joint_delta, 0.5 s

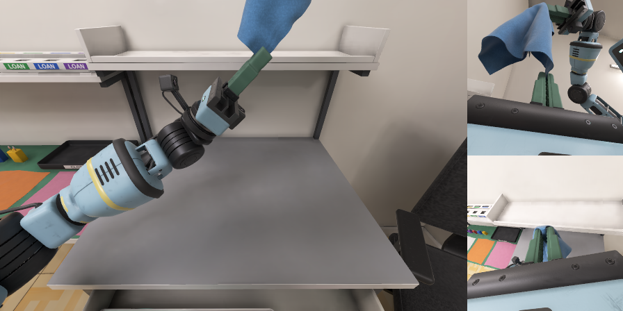R joints 160 18 -56 73 71 -92 36, 581 -82 697, 83 30 -47, 34 -94 0, 9. L joints 103 21 -62 91 36 36 48, 559 -41 492, 2 -68 73, -100 -2 1, 2. Torso joints 267. Base. Head 0 36. Camera 243 0 542, 81 0 -59, 0 -100 0

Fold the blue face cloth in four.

R482528515529510510485496 L498544536602515307446498 E500501
